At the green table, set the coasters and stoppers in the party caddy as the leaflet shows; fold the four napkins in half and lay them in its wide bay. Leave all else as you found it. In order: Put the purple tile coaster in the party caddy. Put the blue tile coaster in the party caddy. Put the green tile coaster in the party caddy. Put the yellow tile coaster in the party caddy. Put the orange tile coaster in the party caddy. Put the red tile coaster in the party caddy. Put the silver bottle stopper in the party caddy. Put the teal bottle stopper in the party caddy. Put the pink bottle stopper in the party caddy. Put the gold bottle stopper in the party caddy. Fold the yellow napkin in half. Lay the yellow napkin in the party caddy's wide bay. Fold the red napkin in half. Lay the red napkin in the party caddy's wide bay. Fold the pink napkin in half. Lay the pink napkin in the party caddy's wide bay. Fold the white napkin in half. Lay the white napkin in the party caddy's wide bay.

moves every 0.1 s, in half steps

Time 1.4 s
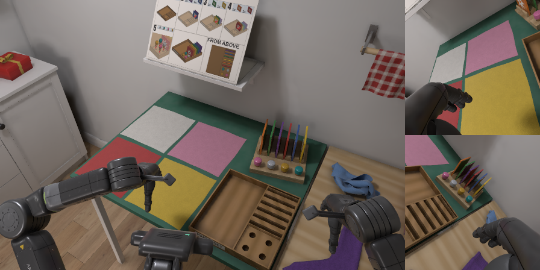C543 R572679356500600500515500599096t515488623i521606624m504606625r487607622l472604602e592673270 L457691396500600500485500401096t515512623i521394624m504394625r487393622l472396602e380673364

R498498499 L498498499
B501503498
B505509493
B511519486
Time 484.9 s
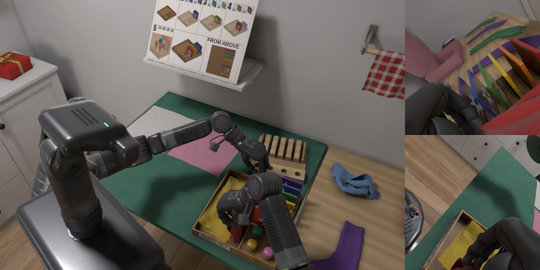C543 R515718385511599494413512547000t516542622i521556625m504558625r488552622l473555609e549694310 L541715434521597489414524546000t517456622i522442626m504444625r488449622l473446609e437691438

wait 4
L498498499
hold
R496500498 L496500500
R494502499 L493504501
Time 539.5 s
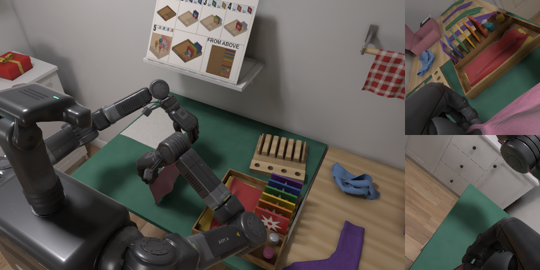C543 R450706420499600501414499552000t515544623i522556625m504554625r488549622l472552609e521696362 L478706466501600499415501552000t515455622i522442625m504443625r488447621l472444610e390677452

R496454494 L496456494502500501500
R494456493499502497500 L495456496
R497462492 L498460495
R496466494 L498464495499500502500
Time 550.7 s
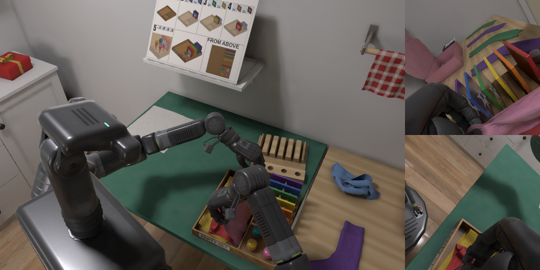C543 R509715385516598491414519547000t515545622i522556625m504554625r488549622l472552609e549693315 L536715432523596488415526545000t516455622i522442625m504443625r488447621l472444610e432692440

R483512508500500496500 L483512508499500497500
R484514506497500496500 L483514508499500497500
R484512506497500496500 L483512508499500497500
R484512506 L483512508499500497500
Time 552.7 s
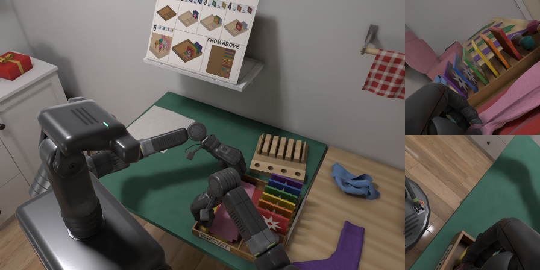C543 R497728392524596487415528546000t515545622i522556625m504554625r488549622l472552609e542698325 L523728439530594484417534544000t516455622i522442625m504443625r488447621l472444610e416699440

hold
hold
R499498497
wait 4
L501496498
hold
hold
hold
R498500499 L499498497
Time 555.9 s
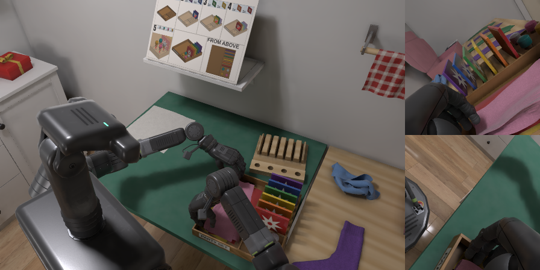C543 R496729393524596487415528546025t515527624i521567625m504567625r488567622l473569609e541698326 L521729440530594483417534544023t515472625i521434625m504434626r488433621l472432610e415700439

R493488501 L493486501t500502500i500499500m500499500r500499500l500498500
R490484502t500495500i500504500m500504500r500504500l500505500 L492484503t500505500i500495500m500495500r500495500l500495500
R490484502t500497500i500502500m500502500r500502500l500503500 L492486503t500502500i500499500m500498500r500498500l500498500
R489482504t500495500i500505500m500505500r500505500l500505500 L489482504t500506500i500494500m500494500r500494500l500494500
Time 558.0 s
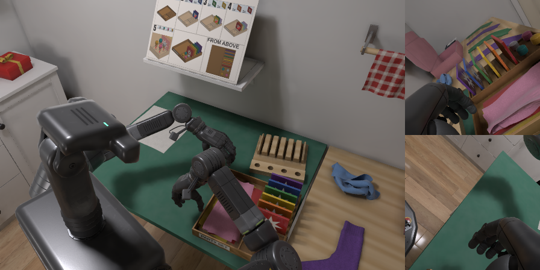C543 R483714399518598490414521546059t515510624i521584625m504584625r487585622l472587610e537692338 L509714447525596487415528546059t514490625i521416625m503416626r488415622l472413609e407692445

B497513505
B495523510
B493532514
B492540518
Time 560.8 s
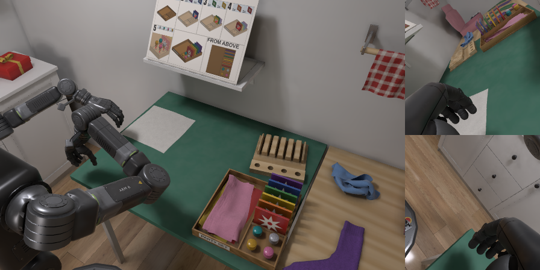C543 R386714449520598495405521523060t515510624i521584625m504584625r487585622l472587610e454692404 L398714502527596494407528522059t514490625i521416625m503416626r488415622l472413609e300692474

hold
R508500502500502500500 L500498500
R517500506500506500500t500501500i500499500m500499500r500499500l500499500 L504500502501498503500m501501500r500501500l500501500
R535502514502514501500 L506504505501494507500
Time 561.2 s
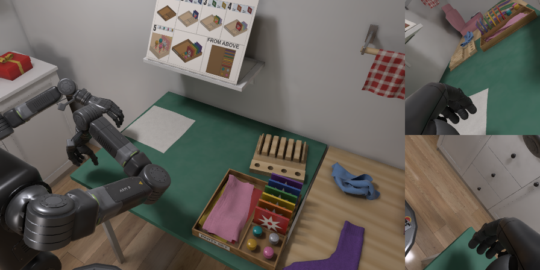C543 R387714450520598495405521524059t515510624i521584625m504584625r487585622l472587610e455692403 L398714502527596494406527522059t514490625i521416625m504416626r488415622l472413609e300692474

R552506522502520501500i499500500m501500500r500498500l500498500 L509506509502492510500t501499500i500501500l500501500
R561508526501524503500i500499500m500499500 L511508514503492512500t501495500i500503500m500502499r500501500
R564506528501526503500t500501500i500498500m500498500r500498500 L511508514503492512500t500499500i500502500r500502500l500501500
R570508530502526501500t500506500i500497500m500499500 L510508516500490513500t500497500i500502500m500502500l500501500
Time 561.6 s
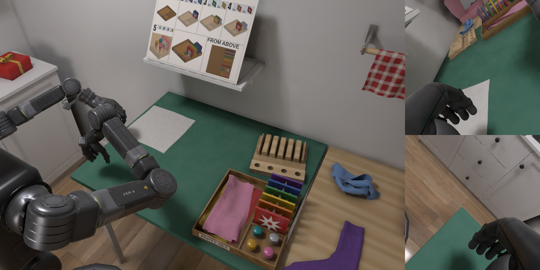C543 R399716455518598492410519540057t515511624i521583625m504583625r487583622l472585610e460692398 L400716505519598496403519517054t515488625i521418625m504418625r488417622l472415609e304690476

R571508531502526501500t500502500i500498500m500498500l500499500 L510508516500490513500t500491499i500505500m500504500r500502500l500502500
R571508531502528501500t500506500i500497500m500498500 L510508516502490514500t500498500i500502500m500501500
R568508530502528501500t500499500i500499500r500498500 L511510514503490512500t500493499i500505499m500503499r500501500l500502500
R568508530502526501500t500499500l500499500 L511510514503490512500t500504500i500499500m500499500r500501500
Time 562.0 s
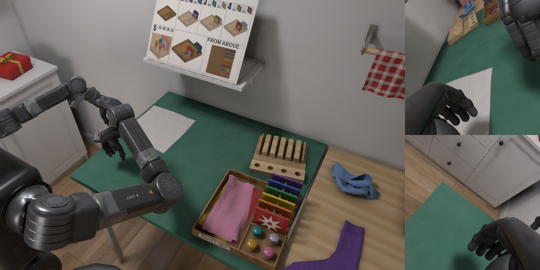C543 R413718462515598490420518556050t515515624i521580625m504581625r487582622l472584610e465692394 L402719509510600498401510510047t515483624i521422625m504420625r488419622l472417609e308688477

R571510533502526501500t500499500 L513510515503490512500t500503500m499500500r500502500
R566510533502526501500i500499500m500499500l500499500 L510510516503490512500r500501500
R557512533500526500500i500499500m499500500r500499500 L509512513501490512500t500501500i500500501m500501500r500501500l500501500
R551516537500526500500t500505500i500497500m500499500l500499500 L510514511501490512500i500501500
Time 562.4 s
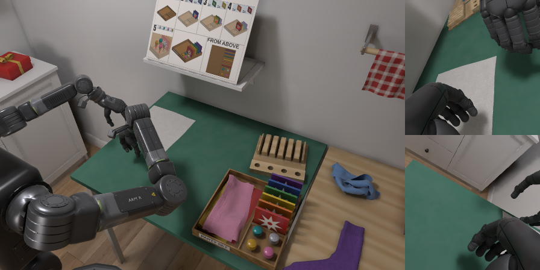C543 R427721469512598487431518571051t515514624i521579625m504580625r487580622l472582610e467691392 L404722513501600500400501503050t515485624i521421626m504420625r488420622l472418609e313687479

R545518541502524501500t500501500i500499500m500498500r500499500 L511518510501490512500i500501500m501500500r500501500
R540520541502522501500t500505500i500497500l500499500 L510520507500492509500t500499500m500501500
R536522541501522498500t500499500i501500500r500499500 L508520506500492509500i500501500m500499500r500501500l500501500
R533522542501522498500i501500500l500499500 L510520507500492509500m500501500r500501500
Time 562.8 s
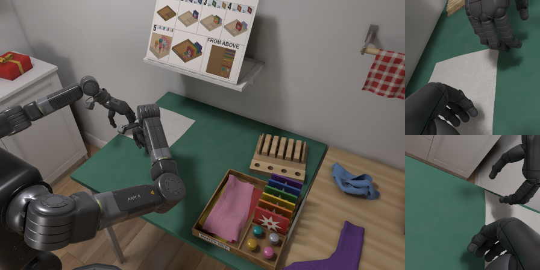C543 R435725478510598485444518581045t515518624i521577625m504578625r488579622l472581610e465691394 L406726515494600499400494496048t515485624i521422626m504421625r488421622l472419609e318686479

R536524546501522498500i500501500m500499500r500499500 L510520507500490509500m500499500r500501500
R537524544502522501500i499500500 L509520509500490509500t500495500i500503500m500501500
R534522540502522501500t500501500i499499500r500499500l500499500 L509520509500492509500t500499500i500501500m500502500r500501500l500501500
R533522538501522498500t500501500i500499500 L508520506501492507500t500496499i500503499m500502500
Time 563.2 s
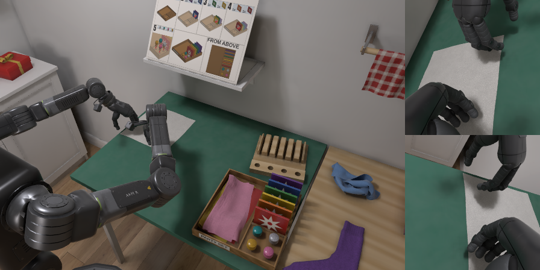C543 R443731488507598484458517589047t515516624i521577625m504577625r488578622l472580610e462690399 L407731517487599498401487490044t515482624i521424626m504422625r488422622l472420609e323686479

R531520537501518498500 L508520506501492507500t500501500i500499500
R522518528501514498500 L505518504499494506500
R514516518503510499500 L504514502
R506514507 L501514498
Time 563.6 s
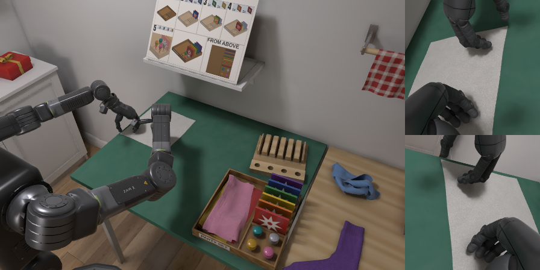C543 R447735494506598483468517593046t515517624i521577625m504577625r488578622l472580610e458688403 L409735518483598497403483486044t515483624i521423626m504423625r488422622l472420609e327686478

R504512500 L501514498502498501500
R501508498500500500500 L501512498
R499506497 L501508498500500500500
R499504497
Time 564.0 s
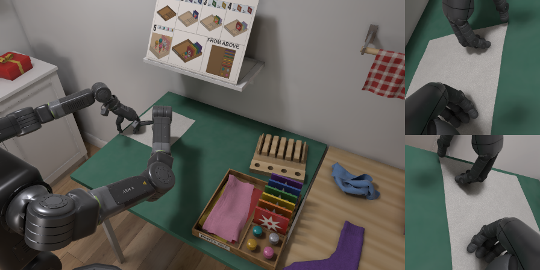C543 R448737495506599484469517593045t515517624i521577625m504577625r488578622l472580610e457689403 L409737518483599498403483485044t515483624i521425625m504423625r488422622l472420609e328687478

L497508496i500498500
hold
Ri500501500 Li500497500
hold
Li500496501
Ri500502500 Lm500500501
hold
R500504496 Li501495501
R498504495i501502501 L495508496
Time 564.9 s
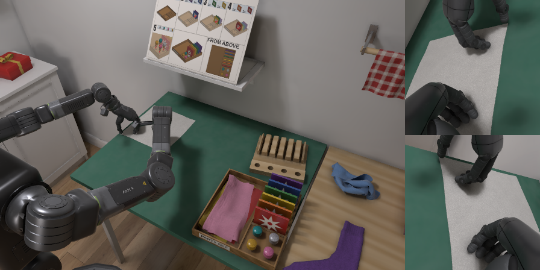C543 R448737495506599484468517593045t515517624i521576625m504577625r488578622l472580610e457689403 L409737518484599498402484485044t515483624i521425625m504423625r488422622l472420609e327687477

R498504490 L494508493
R494504484 L492508485i501494500
R491504481 L490508480
R488504474 L488508474
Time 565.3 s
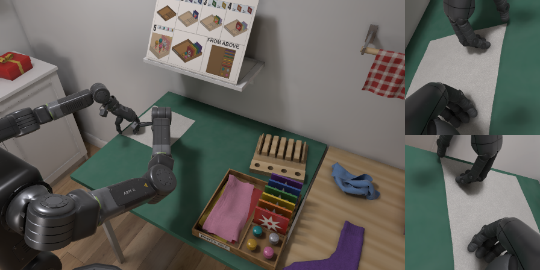C543 R447737493506599485469516594046t515517624i521579626m504577625r488578622l472580610e459690401 L408737517484599498402484485046t515483624i520422625m504422626r488422622l472420609e325688477

R487506472 L487508472
R487506472i501498500 L486508469
R489506473 L486508469i502501501
R489506473i501496500 L487508472
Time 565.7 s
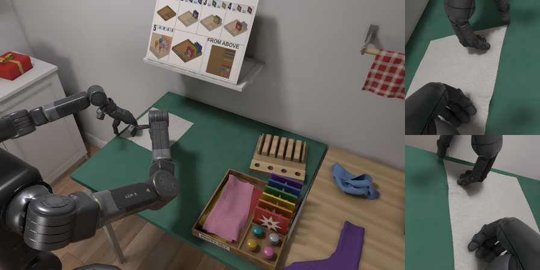C543 R445737489505599485469516594047t515517624i521580626m504577625r488578622l472580610e461693397 L406737513484599498402484484047t515483624i520418625m504423626r488422622l472420609e321689477

R489506471i501496500 L487508472i502504501
R489506471i501495500 L485510471i502505500
R489506471i501494499 L484510468i502506500e480502500
R489506473 L484510468i502507500
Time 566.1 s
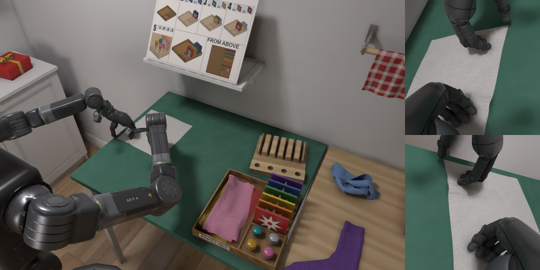C543 R443737484506599485469516594046t515517624i521579626m504577625r488578622l472580610e463695394 L404737508485599498402485484047t515483624i521419626m504423626r488422622l472420609e317690477

R487506472i501495499e511504485 L483510470i502507500
R487504472 L485510471i502507500
R489502471i501498500 L484508473i502507500
R489504473i500501501 L484508473
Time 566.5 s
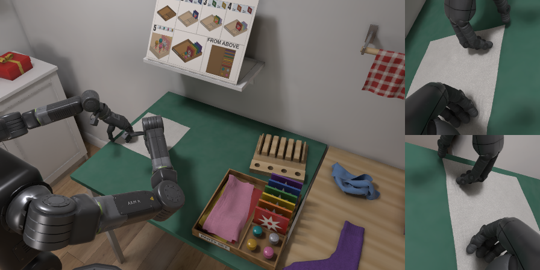C543 R441737480506599485469516594044t515517624i522574625m503578625r488578622l472580610e465696390 L402737504485599498402484485045t515483624i522423626m504423626r488422622l472420609e313691476

R489504473i499503501m501498501 L484508473
R487504472 L485508471i500504499
R487504472 L483508470m500500499
R489504473i500501500 L485508471i500501499
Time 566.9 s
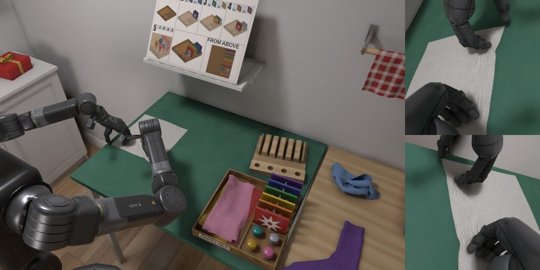C543 R439737475506599485469516594046t515517624i521577626m504578626r488578622l472580610e466698387 L400737499484599498402484485043t515483624i522427625m504423625r488422622l472420609e310692476

R489504473 L486506474
R489506473m501497500 L486506474i500498500
R489506473m501497499 L486506474i499498501m501500501
R489506473 L486506474i499498501
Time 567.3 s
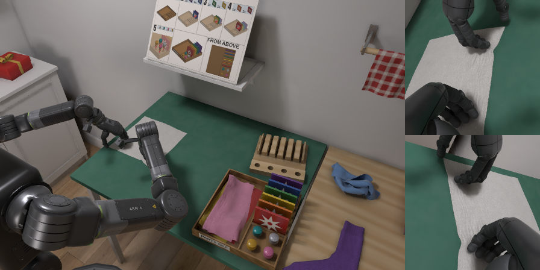C543 R437737471506599485469516594046t515517624i520578625m504577626r488578622l472580610e467699384 L398737495484599498403484485044t515483624i521425625m504423625r488422622l472420609e307693475

R490506475 L487506476
R491506481i501497500m499501500 L490508480i501499500
R493506486 L493508486
Ri502496500 L494508489m500501500
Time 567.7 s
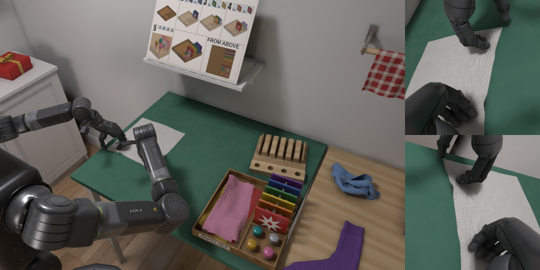C543 R435737469505599485469516594046t515517624i520580625m504576625r488578622l472580610e468700382 L396737493484599498402484485045t515483624i520423625m504422625r488422622l472420609e305693474

Ri502496500m500501500 Li502500501
Ri502495500
hold
hold
R498506490i501496500 L495508491
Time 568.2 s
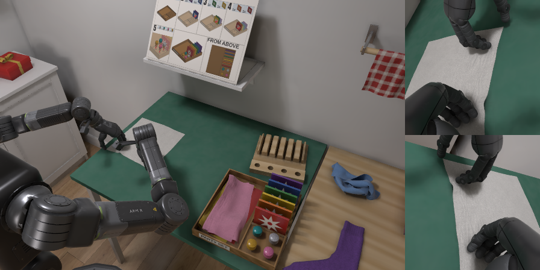C543 R435737468505599485469516594046t515517624i521578625m504577625r488578622l472580610e468700382 L396737492484599498402484485045t515483624i520423626m504423625r488422622l472420609e305693474

L494508489i502500500
R497506488 L493508486
R494506484i500496499 L492508483
R492506479 L490508480i502501500
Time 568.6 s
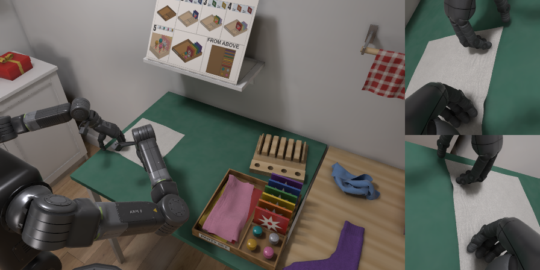C543 R434737467505599485469516594045t515517624i521576625m504577625r488578622l472580610e468700381 L396737491484599498403484484045t515483624i521422625m504423625r488422622l472420609e304693474

R493506477i500496500 L489508477
R491504476 L490508475
R489504477i500498500 L488508474
R489506477i501498500 L486508474i502502501
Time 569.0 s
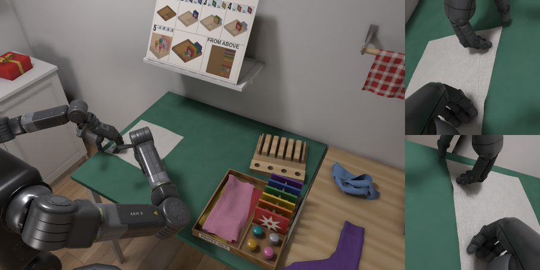C543 R433737464505599485469516594044t515517624i521575625m504577625r488578622l472580610e469701379 L394737487484599498402484485045t515483624i521422625m504423625r488422622l472420609e302694474

R490506475 L485508475
R489504473i501499500 L484510473
R487506472i501499500 L484510473i502504500
R488506474i501499500 L484510473
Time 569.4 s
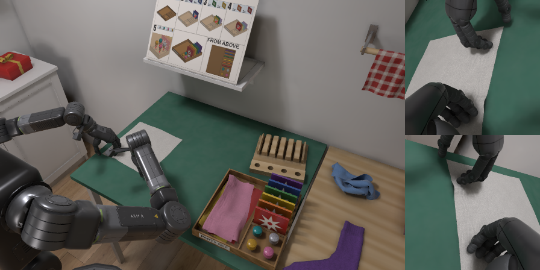C543 R431737460505599485469516594045t515517624i521576625m504577625r488578622l472580610e469702376 L392737484485599498402485484045t515483624i522421626m504423625r488422622l472420609e299694473

R488506474i501500500 L484510473
R488506474 L484510473i501504500
R488506474i501499501 L482510472i501505500
R486506474 L482510472
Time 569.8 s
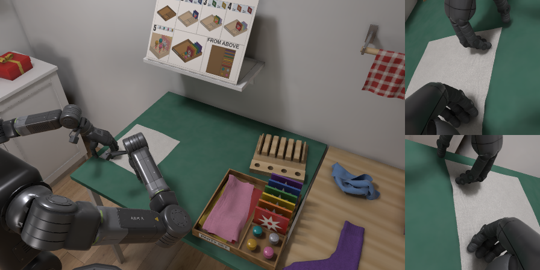C543 R429737456506599485469516594046t515517624i521578625m504577625r488578622l472580610e470703374 L390737480485599498402485484045t515483624i522422626m504423625r488422622l472420609e297694472

R487506472 L484510473i500505499
R487506472 L484510473
R488508474 L483510474
R488508474 L483508474
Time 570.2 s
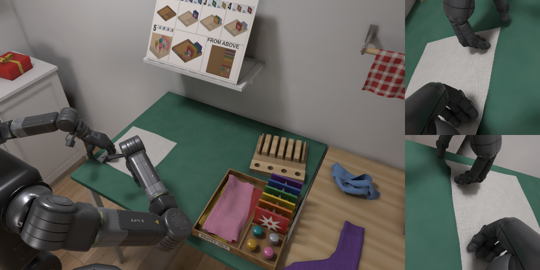C543 R427737452505599486469515594046t515517624i521578626m504577625r488578622l472580610e470704371 L388737476484599498402484485044t515483624i521425625m504423625r488422622l472420609e295695471

R486508474 L484508473
R487508472i501496499 L486508474i501501500
R487508472 L486508474
R487508472 L484508473i500500501
